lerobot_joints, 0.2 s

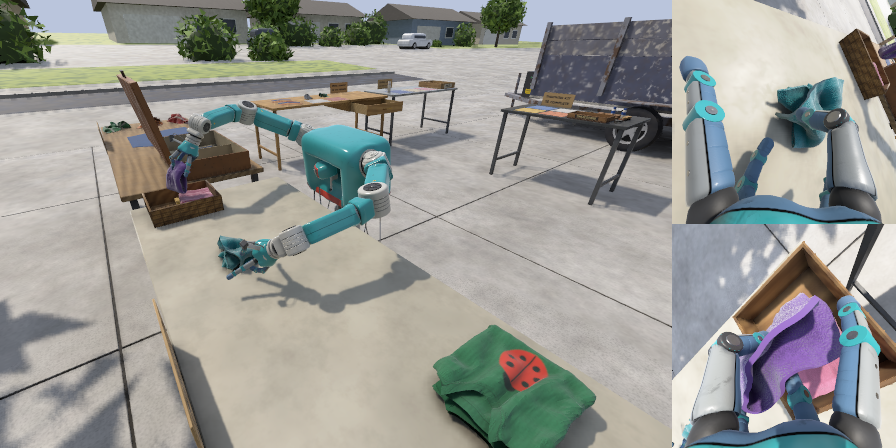R joints 113 58 -99 72 -83 59 35, 687 -281 182, 55 2 -83, -83 -6 -55, 6, tips 0 -27 123, 75 0 122, 0 -8 121, -76 0 122. L joints 75 68 -74 58 -28 56 -77, 652 355 62, 41 -72 -56, 28 -48 83, 40, tips 0 27 124, 92 0 112, 0 -26 123, -90 0 114. Torso joints 298. Base. Camera 892 1174 640, -50 -72 -49, -82 58 -1
{"right_j1.pos": 113.4, "right_j2.pos": 58.1, "right_j3.pos": -99.2, "right_j4.pos": 72.1, "right_j5.pos": -83.1, "right_j6.pos": 59.1, "right_j7.pos": 35.2, "right_grip.pos": 5, "right_thumb_x.pos": 0.0, "right_thumb_y.pos": -27.2, "right_thumb_z.pos": 123.2, "right_index_x.pos": 75.1, "right_index_y.pos": 0.0, "right_index_z.pos": 122.2, "right_middle_x.pos": 0.0, "right_middle_y.pos": -8.0, "right_middle_z.pos": 121.1, "right_ring_x.pos": -75.5, "right_ring_y.pos": 0.0, "right_ring_z.pos": 121.9, "left_j1.pos": 75.1, "left_j2.pos": 68.0, "left_j3.pos": -74.4, "left_j4.pos": 58.0, "left_j5.pos": -28.3, "left_j6.pos": 55.8, "left_j7.pos": -76.8, "left_grip.pos": 31, "left_thumb_x.pos": 0.0, "left_thumb_y.pos": 26.8, "left_thumb_z.pos": 123.6, "left_index_x.pos": 92.0, "left_index_y.pos": 0.0, "left_index_z.pos": 112.2, "left_middle_x.pos": 0.0, "left_middle_y.pos": -26.3, "left_middle_z.pos": 123.2, "left_ring_x.pos": -90.0, "left_ring_y.pos": 0.0, "left_ring_z.pos": 113.8, "t1.pos": 298.1, "forward.pos": 0.0, "left.pos": 0.0, "turn_left.pos": 0.0}

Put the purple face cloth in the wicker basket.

{"right_j1.pos": 110.5, "right_j2.pos": 55.0, "right_j3.pos": -99.7, "right_j4.pos": 67.2, "right_j5.pos": -87.0, "right_j6.pos": 53.5, "right_j7.pos": 38.9, "right_grip.pos": 0, "right_thumb_x.pos": 0.0, "right_thumb_y.pos": -9.0, "right_thumb_z.pos": 114.9, "right_index_x.pos": 75.0, "right_index_y.pos": 0.0, "right_index_z.pos": 122.3, "right_middle_x.pos": 0.0, "right_middle_y.pos": -26.8, "right_middle_z.pos": 106.0, "right_ring_x.pos": -75.5, "right_ring_y.pos": 0.0, "right_ring_z.pos": 122.0, "left_j1.pos": 75.0, "left_j2.pos": 68.0, "left_j3.pos": -74.4, "left_j4.pos": 58.1, "left_j5.pos": -28.3, "left_j6.pos": 55.8, "left_j7.pos": -76.8, "left_grip.pos": 32, "left_thumb_x.pos": 0.0, "left_thumb_y.pos": 26.9, "left_thumb_z.pos": 123.6, "left_index_x.pos": 95.9, "left_index_y.pos": 0.0, "left_index_z.pos": 108.3, "left_middle_x.pos": 0.0, "left_middle_y.pos": -26.4, "left_middle_z.pos": 123.1, "left_ring_x.pos": -94.3, "left_ring_y.pos": 0.0, "left_ring_z.pos": 109.9, "t1.pos": 298.1, "forward.pos": -0.2, "left.pos": 0.0, "turn_left.pos": 0.0}
